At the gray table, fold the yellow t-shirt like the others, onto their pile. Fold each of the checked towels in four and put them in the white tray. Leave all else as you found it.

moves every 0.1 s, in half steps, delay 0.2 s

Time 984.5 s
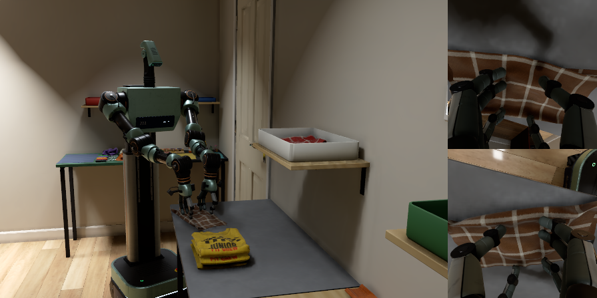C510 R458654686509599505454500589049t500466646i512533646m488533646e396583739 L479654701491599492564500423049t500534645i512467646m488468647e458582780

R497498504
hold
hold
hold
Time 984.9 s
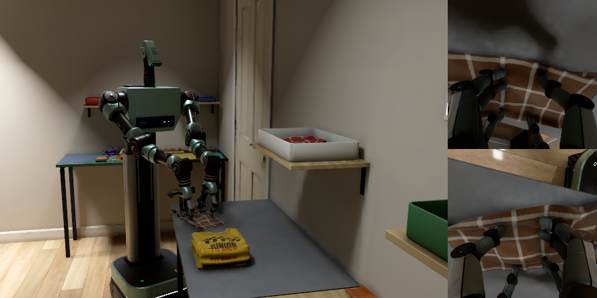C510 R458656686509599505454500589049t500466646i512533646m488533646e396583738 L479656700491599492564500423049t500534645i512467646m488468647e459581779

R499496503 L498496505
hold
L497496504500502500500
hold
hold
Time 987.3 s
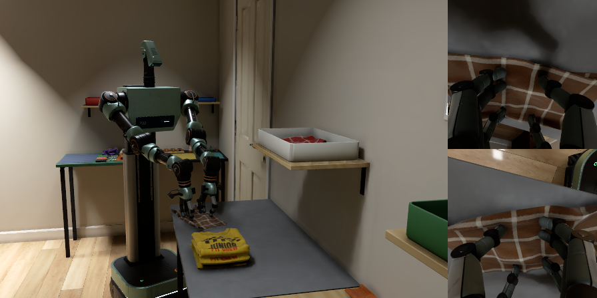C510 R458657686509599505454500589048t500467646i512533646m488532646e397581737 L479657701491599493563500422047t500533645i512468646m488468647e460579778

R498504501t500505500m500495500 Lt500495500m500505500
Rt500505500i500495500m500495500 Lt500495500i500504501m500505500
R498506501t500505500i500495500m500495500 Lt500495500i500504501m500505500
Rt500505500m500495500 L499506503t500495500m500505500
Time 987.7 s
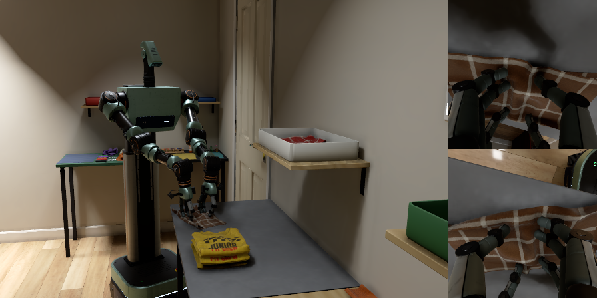C510 R458657686509599505454500589037t500473646i512530646m488525646e396581737 L478657701490599493563500422037t500527645i512471646m488475647e460579778

Rt500505500i500496500m500495500 Lt500495500i500505500m500505500
Rt500505500i500496501m500495500 Lt500495500m500505500
Rt500505500m500495500 Lt500495500i500505500m500505500
R497506504t500505500i500496501m500495500 Lt500495500m500505500
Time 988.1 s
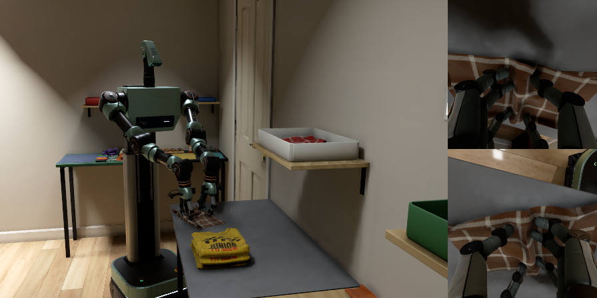C510 R458657686509599505454500589027t500479646i512527646m488520646e396581737 L478657701491599493563500422027t500521645i512473646m488481647e460579778

Rt500505500i500495500m500495500 Lt500495500i500504501m500505500
Rt500505500i500495500m500495500 Lt500495500m500505500
Rt500505500i500495500m500495500 L499508503t500495500i500504501m500505500
Rt500505500m500495500 Lt500495500i500504501m500505500
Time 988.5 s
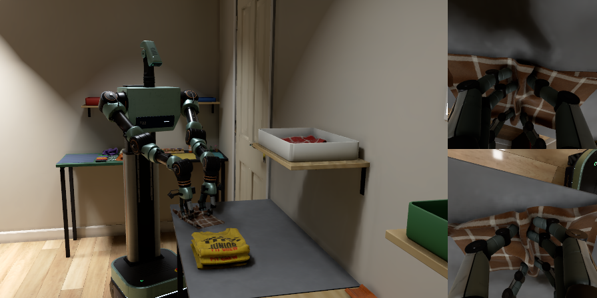C510 R458657686509599505454500589017t500485646i512523646m488514647e396581737 L478657701491599492563500422016t500515645i512477646m488486647e460579778

Rt500505500i500496501m500495500 L499506503t500495500i500504501m500506500
Rt500505500i500496501m500495500 Lt500495500i500504501m500506500
Rt500505500i500496501m500494500 Lt500495500i500504501m500506500
Rt500506499i500495500m500493499 Lt500494499i500504500m500507499
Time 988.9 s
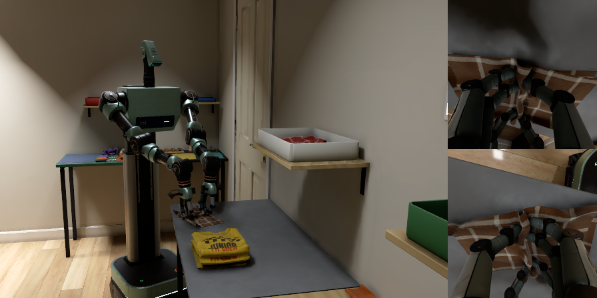C510 R458657686509599505454500589006t500491646i512519646m488509647e396581737 L478657701491599492563500422006t500509646i512481646m488491647e460579778

Rt500501499i500495500m500492499 L500508504t500498499i500505500m500504498
Rt500501499i500495500m500497498 Li500505500
Ri500495500m500497498 Lm500503498
Ri500495500 Li500504500
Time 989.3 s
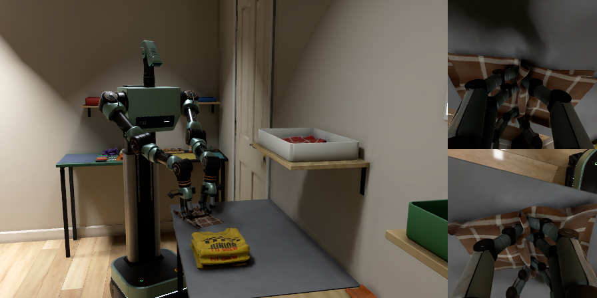C510 R458657686510599504454500589001t500492647i512514647m488508648e396581737 L478657700491599492563500422001t500507647i512485646m488493648e460579778

R496506502i500495500 L500506504i500504500
Rt500506498i500497499m500494498 Li500501500
Rt500516492i500490495m500487494 Lt500489495i500506498m500509496
Rt500524486i500483492m500480490 L500508504t500481489i500513494m500516492
Rt500526484i500481491m500478488 Lt500474484i500518491m500522488
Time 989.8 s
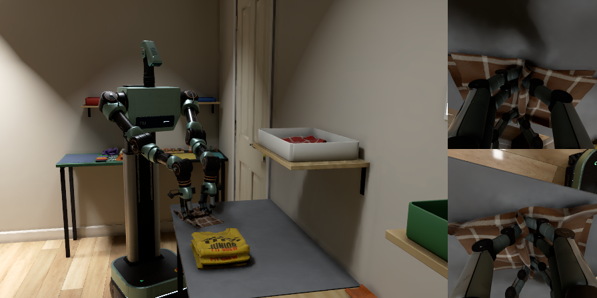C510 R458657686510599505454500589000t500491646i512511647m488507648e396581737 L478657700491599492563500422000t500508646i512489646m488492648e460579778

Lt500475485m500522489
hold
Li500517493
R496506502
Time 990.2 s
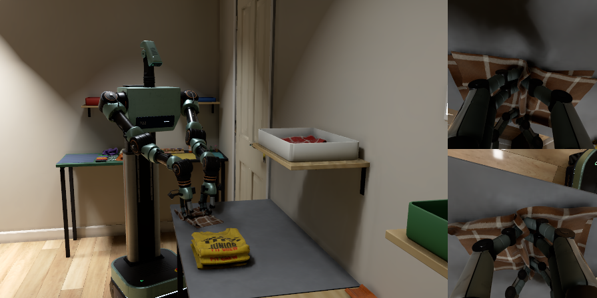C510 R458657686510599505454500589000t500493645i512509646m488507647e396581737 L478657700491599492563500422000t500506645i512490645m488493647e460579778

hold
L501508506
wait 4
R495508503
L501506506
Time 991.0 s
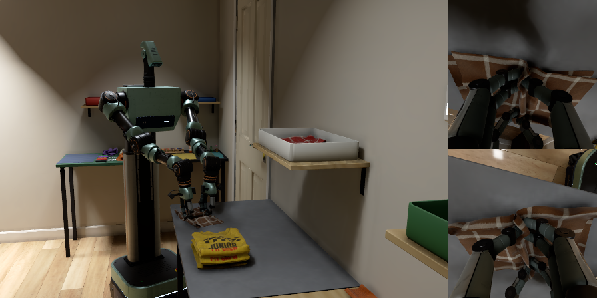C510 R458657686510599505454500589000t500493645i512509646m488507647e396581737 L478657700491599492563499422000t500507645i512490645m488493647e460579778

R495506503
hold
L501508506
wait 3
R496508502
hold
R495506503
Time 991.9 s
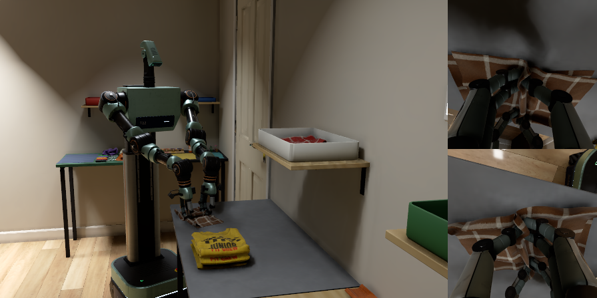C510 R458657686510599505454500589000t500493645i512509646m488507647e396581737 L478657700491599492563499422000t500507645i512490645m488493647e460579778

hold
hold
hold
R500484500502496499500 L502484499502496499500
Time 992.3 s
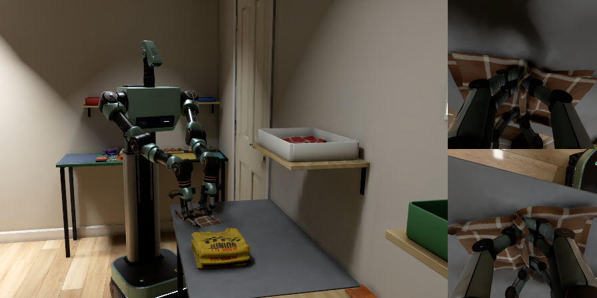C510 R458657686510599505454500589000t500493645i512509646m488507647e396581737 L478657700491599492563500422000t500507645i512490645m488493647e460579778

R505462497502494499500 L502462495502494499500
R510444493 L506444488
R509440496501500497500 L506442490
R510438493501502497500 L509438491
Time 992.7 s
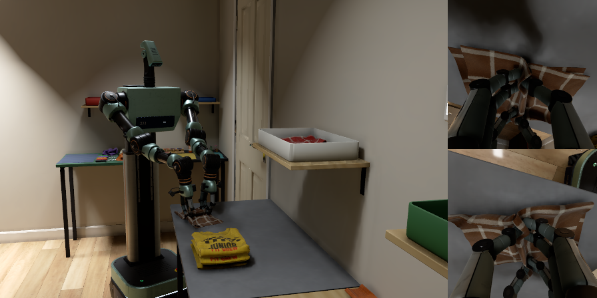C510 R459653685510599506452500588000t500493645i512508646m488507647e397581737 L479653699491599492565500424000t500506645i512491645m488493647e459579778

R509444491 L510444493499502503500
R509444491500502500500 L511444490
R509444491 L513442490
R508444489 L509444491
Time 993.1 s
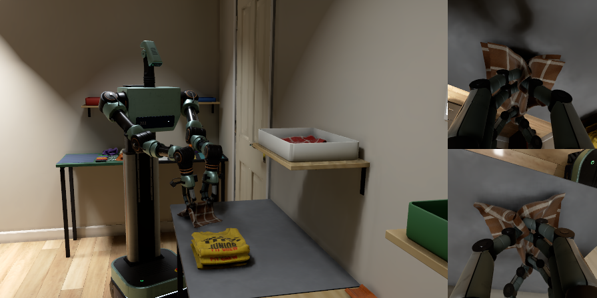C510 R462641683511599506453500588000t500493645i512508646m488507647e398579736 L481641696490599492565500424000t500506645i512491645m488493647e460577777

R506444490500502500500 L507444492
R505442491499502498500 L507442492499502498500
R507442492 L507442492
R507442492499500498500 L507442492497502499500
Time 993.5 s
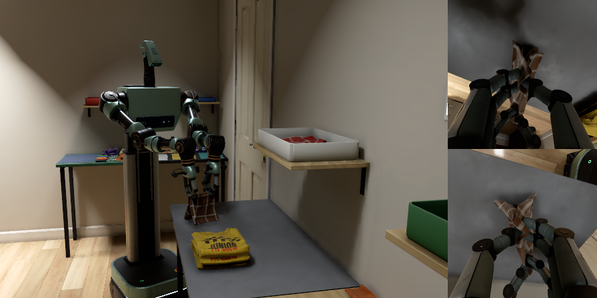C510 R464630681511599506454500589000t500493645i512508646m488507647e400574734 L483630694490599492564500424000t500506645i512491645m488493647e462572774

R506442493497500499500 L507444492
R505442491 L507442492497500499500
R506442493497500499500 L506442493
R506442493 L504442494497500499500
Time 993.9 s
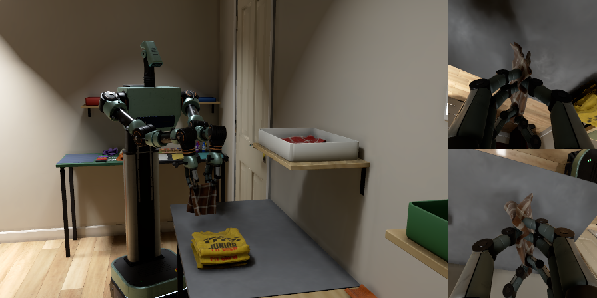C510 R466618679512599505454502589000t500493645i512508645m488507647e401570732 L485618691491599491564499423000t500506645i512491645m488493647e463567772

R504444494499500498500 L504444494497500499500
R504442494498500496500 L504442494496500497500
R502442495496502497500 L504442494
R504440494 L505442496497500499500
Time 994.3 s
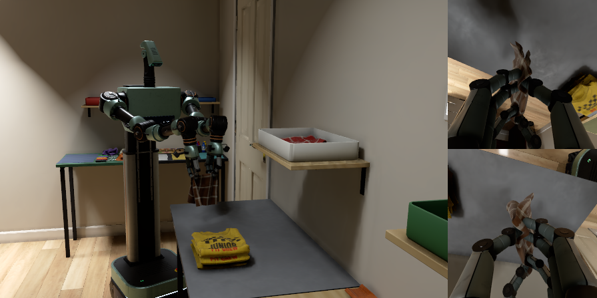C510 R467606676513599504454503589000t500493645i512508645m488507647e403564730 L486606689491599489564497423000t500506645i512491645m488493647e465562770

R504442494497500499500 L505442496497500499500
R505444496496500497500 L505442496496500497500
R503442496 L505440496496500497500
R501442497496500497500 L501442497495500498500
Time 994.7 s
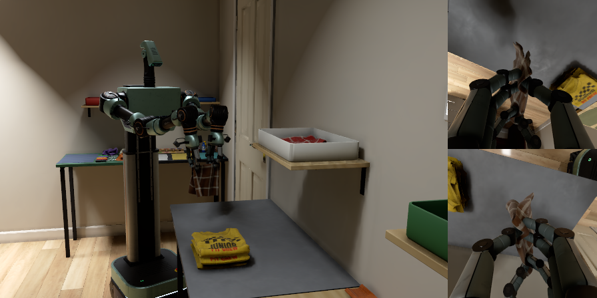C510 R468595675515599501455506589000t500493645i512508645m488507647e404558728 L488595687493599487564495423000t500506645i512491645m488493647e466556768

R502442495496500497500 L503442496
R503442496496500497500 L503442496496500497500
R501442497496500497500 L504442498496498497500
R501442497496500497500 L500444500495498498500
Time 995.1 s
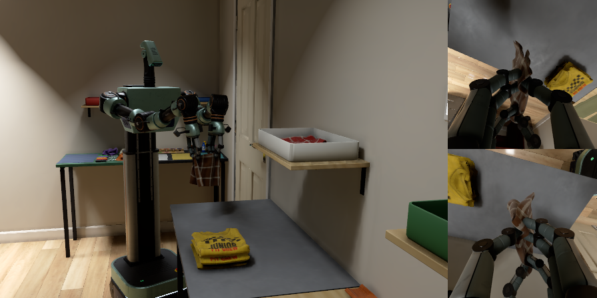C510 R469583673517599499455509589000t500493645i512508645m488507647e405552726 L489583685494599484564492423000t500506645i512491645m488493647e467549767

R501446497496500497500 L500446500495500498500
R500464500 L500464500
R497486504499500498500
R497498504
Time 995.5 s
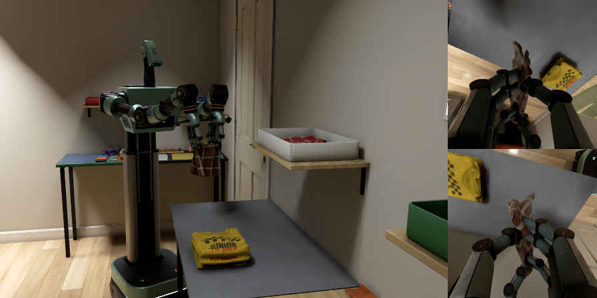C510 R470572672518598497455511589000t500493645i512508645m488507647e405545725 L489572684496598481564488424000t500506645i512491645m488493647e468543766

hold
hold
hold
R495498504 L496498506
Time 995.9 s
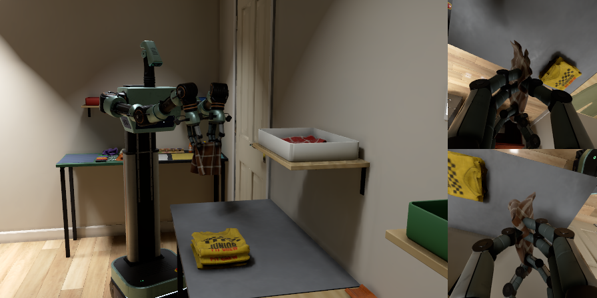C510 R470571672519598497455512589000t500493645i512508645m488507647e405544725 L490571684496598481564488424000t500506645i512491645m488493647e468541766

hold
hold
L498498505
hold
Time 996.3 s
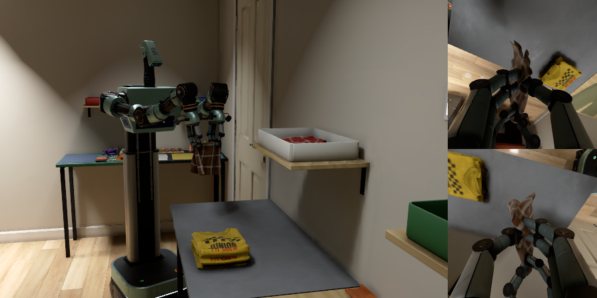C510 R470571672519598497455512589000t500493645i512508645m488507647e405545725 L489571684496598481564488424000t500506645i512491645m488493647e468542766

hold
hold
hold
R497496504
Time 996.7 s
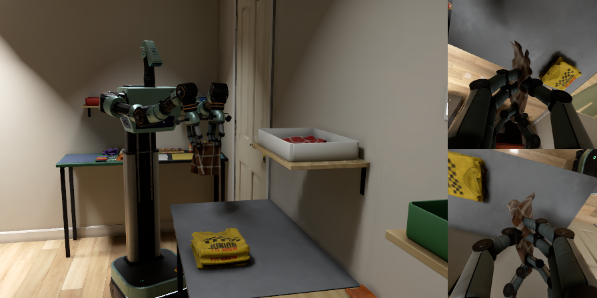C510 R470571672519598497455512589000t500493645i512508645m488507647e405545725 L489571684496598481564488424000t500506645i512491645m488493647e468542766

R497490504e499486498 L497490504e503484501
R497478504e499476498 L497478504e503472501
R497466504e499464498 L498466505e503460501
R497456504e499454498 L498458505e503452501
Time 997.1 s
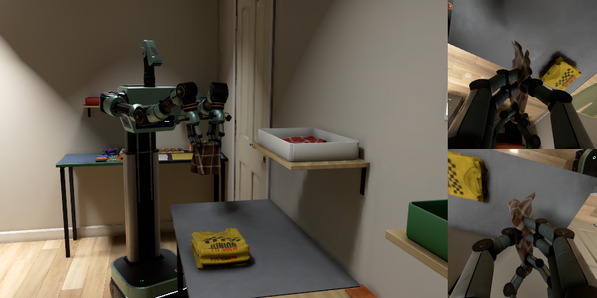C510 R470570672519598497455512589000t500493645i512508645m488507647e405544725 L489570684496598481564488424000t500506645i512491645m488493647e468542766

R497450504e498446496 L498448505e504446500
R497454504e499452498 L498454505e503450501
R497456504e499452498 L500456504e503450501
R497462504e499456498 L499464503e500454500
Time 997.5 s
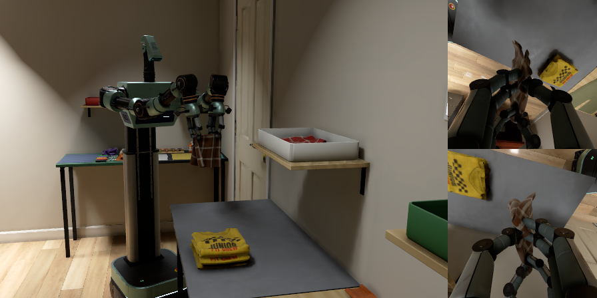C510 R470561672519598497455512589000t500493645i512508645m488507647e405536725 L489561684496598481564488424000t500506645i512491645m488493647e468534766

R497460504e499454498 L497460504e502452499
R497458504e499454498 L496458506e502452499
R497458504e499454498 L498456505e502452499
R497462504e499456498 L498462505e503456501
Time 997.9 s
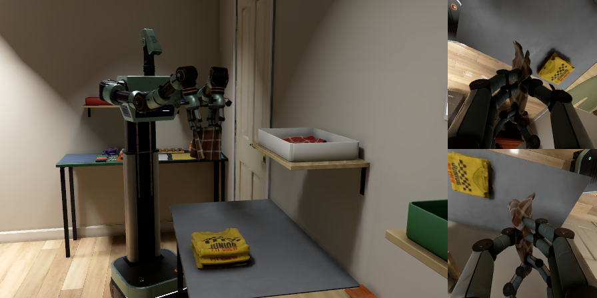C510 R470553672519598497455512589000t500493645i512508645m488507647e405528725 L489553684496598481564488424000t500506645i512491645m488493647e468525766

R497460504e499454498 L498462505e503454501
R497458504e499452498 L497460504e502452499
R497458504e499454498 L497458504e502452499
R497460504e499454498 L497458504e502452499
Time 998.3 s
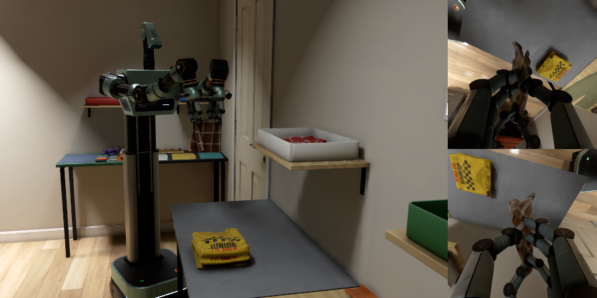C510 R470545672519598497455512589000t500493645i512508645m488507647e405520725 L490545684496598481564488424000t500506645i512491645m488493647e468517766

R497462504e499456498 L498460505e503454501
R497464504e499458498 L498464505e503458501
R497464504e499460498 L498466505e500458500
R497460504e499456498 L498462505e500454500
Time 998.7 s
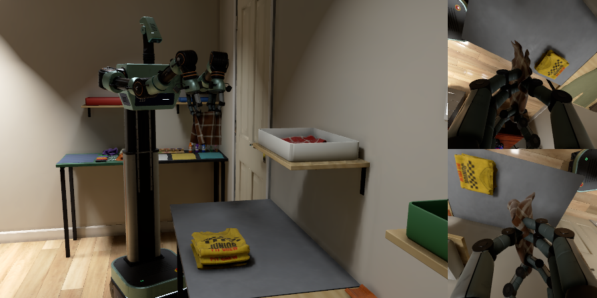C510 R470537672519598497455512589000t500493645i512508645m488507647e405512725 L489537684496598481564488424000t500506645i512491645m488493647e468509766

R495458504e499454498 L498458505e502452499
R495458504e499452498 L496458506e502452499
R497456504e499450498 L496456506e502450499
R497458504e499452498 L497458504e502450499
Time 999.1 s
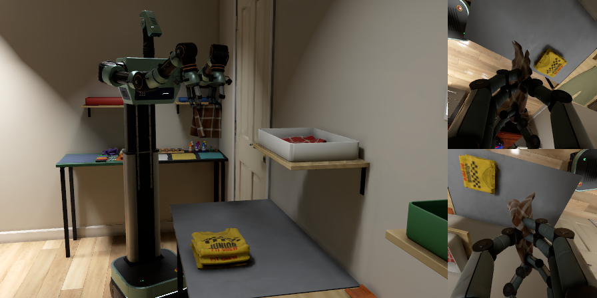C510 R470529672519598497455512589000t500493645i512508645m488507647e405504725 L490529684496598481564488424000t500506645i512491645m488493647e468501766

R497460504e499454498 L497458504e503450501
R497464504e499456498 L498464505e503456501
R497470504e499462498 L498472505e503462501
R497484504e499476498 L498484505e501474502
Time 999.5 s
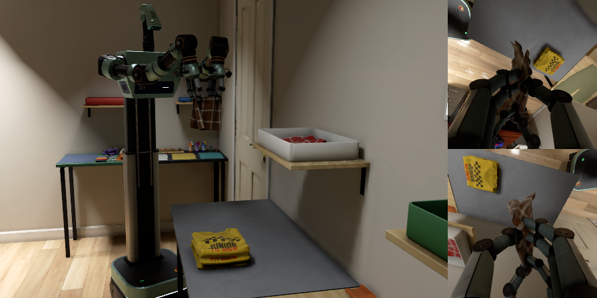C510 R470521672519598497455512589000t500493645i512508645m488507647e405496725 L489521684496598481564488424000t500506645i512491645m488493647e468493766

hold
hold
hold
hold
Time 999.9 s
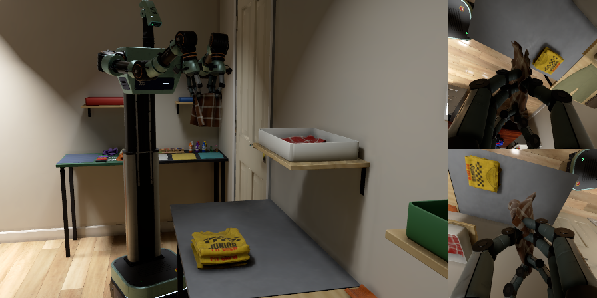C510 R470518672519598497455512589000t500493645i512508645m488507647e405492725 L489518684496598481564488424000t500506645i512491645m488493647e468489766

hold
hold
B499496505
B496486518
B492472535
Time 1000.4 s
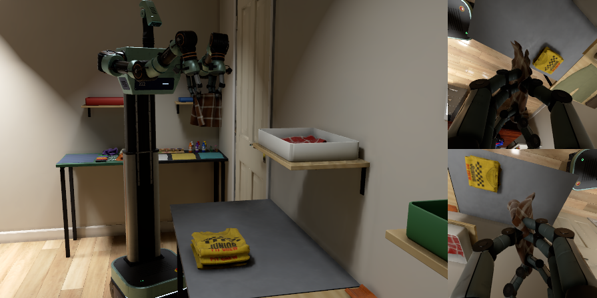C510 R470518672519598497455512589000t500493645i512508645m488507647e405492725 L490518684496598481564488424000t500506645i512491645m488493647e468489766

B488459549
B486450561
B484443569
B484441572
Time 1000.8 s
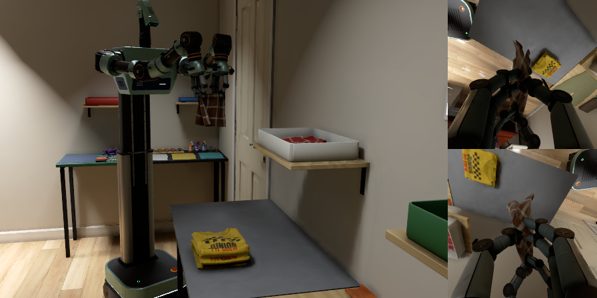C510 R475518677519598498447512584000t500493645i512508645m488507647e404492724 L494518691497598481570489430000t500506645i512491645m488493647e463489771

B485442571
B486445568
B488453559
B490464545
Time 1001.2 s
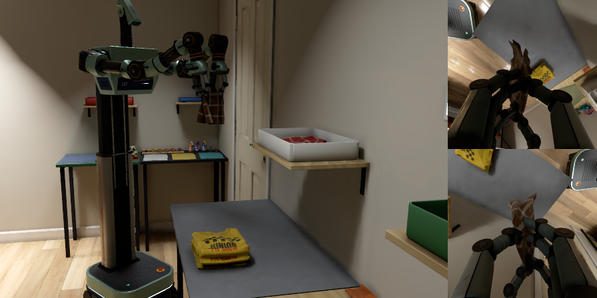C510 R477518689519598502432512572000t500493645i512508645m488507647e401492721 L492518706502598481583488445000t500506645i512491645m488493647e449489779

B493476531
B496488515
B499494507
B498489509
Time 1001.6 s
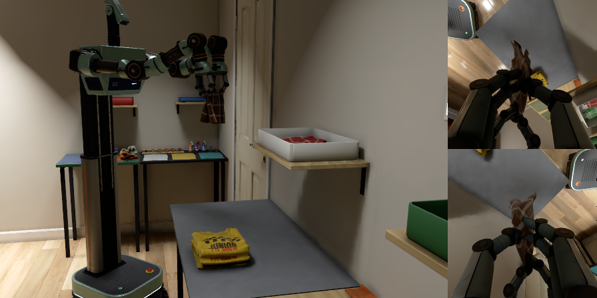C510 R480518697519598505422512562000t500493645i512508645m488507647e399491718 L492518716504598481590488458000t500506645i512491645m488494647e439489782

B497477519
B495465528
B494454536
B492446541
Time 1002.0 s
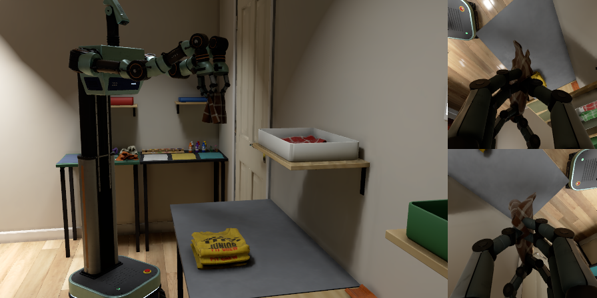C510 R482518700518598505420512559000t500493645i512508645m488507647e399492717 L494519720504598481591489461000t500506645i512491645m488494647e436489782

B492440546
B492435551
B492433554
Ri500484492 B492432555
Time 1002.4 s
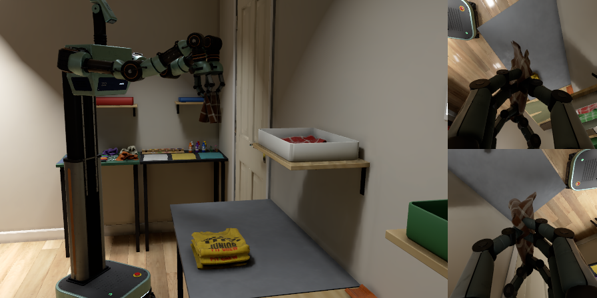C510 R478518698518598508414512549000t500493645i512508645m488507647e395492707 L487518719507598482595488471000t500506645i512491645m488494647e424489776

B492429558
B493430556
R491496495 B493434553
B493439549
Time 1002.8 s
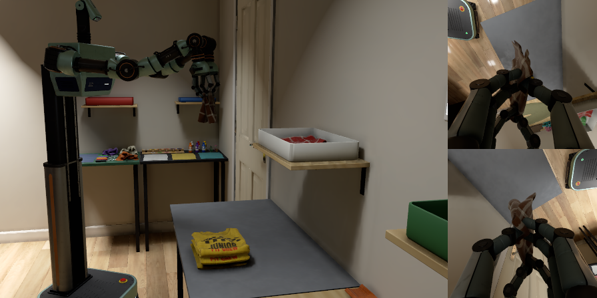C510 R476518700516598510407512535000t500493645i512508645m488507647e392491694 L482518722509598483598488487000t500506645i512491645m488494647e410489767

L496500502 B493446543
B493453538
B495462531
B496473522
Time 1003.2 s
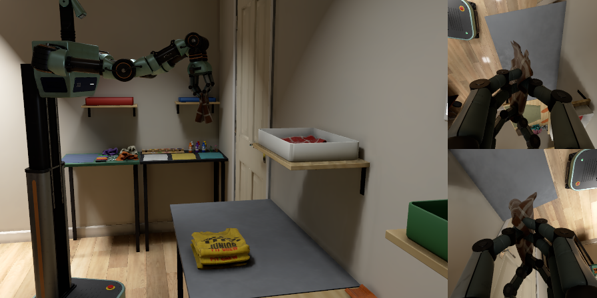C510 R473518698515598513403512521000t500493645i512508645m488507647e391492682 L475518720512598485599488501000t500506645i512491645m488494647e399489757

B497482514
hold
B501495502
B502492501
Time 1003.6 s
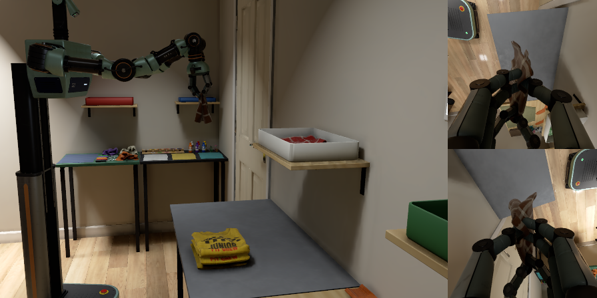C510 R472518698514598514402512514000t500493645i512508645m488507647e391492676 L473518721513598486599488508000t500506645i512491645m488494647e394489751

B504485502
B505478502
B506471502
B507464503
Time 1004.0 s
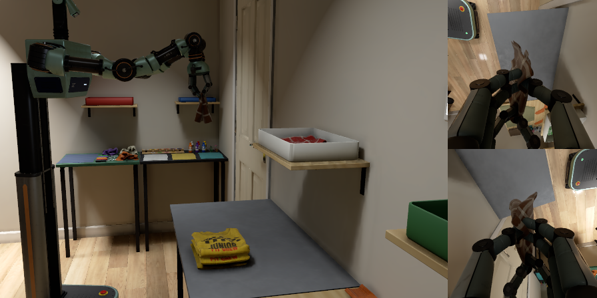C510 R473518698514598513402512514000t500493645i512508645m488507647e392492673 L474518721513598485599488509000t500506645i512491645m488494647e394489748

B509459504
B510455504
B512449505
B512446505
